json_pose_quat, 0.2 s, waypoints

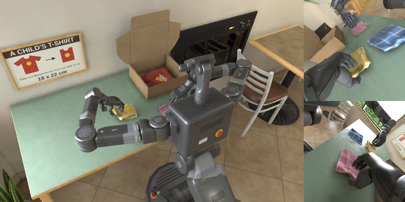R 311 -92 37, 0 9 -100, 0 100 9, 39, tips 15 20 124, 21 74 125, 4 74 125, -13 75 122, -28 76 109. L 430 280 37, 0 -8 -100, 0 100 -8, 39, tips 15 -20 124, 21 -74 125, 4 -74 126, -13 -74 122, -28 -75 110. Base. Camera -522 639 1157, 59 -38 -71, -50 -87 4
{"right": {"position": [0.311, -0.092, 0.037], "rotation": [0.000, 0.000, -0.999, -0.045], "gripper": 0.039, "thumb": [0.015, 0.020, 0.124], "index": [0.021, 0.074, 0.125], "middle": [0.004, 0.074, 0.125], "ring": [-0.013, 0.075, 0.122], "little": [-0.028, 0.076, 0.109]}, "left": {"position": [0.430, 0.280, 0.037], "rotation": [0.000, 0.002, 0.999, -0.043], "gripper": 0.039, "thumb": [0.015, -0.020, 0.124], "index": [0.021, -0.074, 0.125], "middle": [0.004, -0.074, 0.126], "ring": [-0.013, -0.074, 0.122], "little": [-0.028, -0.075, 0.110]}, "base": [0.000, 0.000, 0.000]}

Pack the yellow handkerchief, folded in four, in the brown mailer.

{"right": {"position": [0.310, -0.090, 0.022], "rotation": [-0.001, 0.000, -0.999, -0.045], "ring": [-0.013, 0.074, 0.122], "little": [-0.028, 0.077, 0.109]}, "left": {"position": [0.429, 0.278, 0.021], "gripper": 0.038, "thumb": [0.015, -0.021, 0.124], "little": [-0.027, -0.075, 0.110]}}
